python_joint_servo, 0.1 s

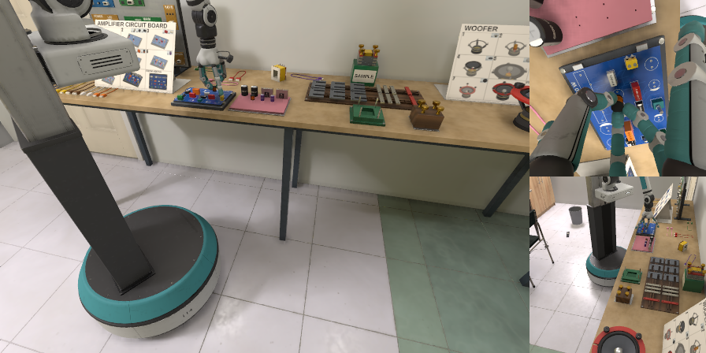R joints -9 37 121 -1 22 -135, 487 65 848, 0 -1 -100, -81 58 0, 14, tips 0 -15 147, 104 -34 137, 9 12 147, -9 12 146, -97 -31 140. Torso joints 732. Base. Camera -81 -889 1239, 52 58 -63, 74 -67 -1
arm.servo_j([-0.150, 0.639, 2.112, -0.010, 0.392, -2.359])
arm.gripper.move(0.014)
arm.move_thumb(0.000, -0.015, 0.147)
arm.move_index(0.104, -0.034, 0.137)
arm.move_middle(0.009, 0.012, 0.147)
arm.move_ring(-0.009, 0.012, 0.146)
arm.move_little(-0.097, -0.031, 0.140)
torso.move(0.732)
base.move(0.000, 0.000, 0.000)

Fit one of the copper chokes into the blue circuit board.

arm.servo_j([-0.153, 0.664, 2.113, 0.009, 0.365, -2.374])
arm.gripper.move(0.000)
arm.move_thumb(0.000, -0.011, 0.144)
arm.move_middle(0.006, 0.008, 0.145)
arm.move_ring(-0.007, 0.010, 0.145)
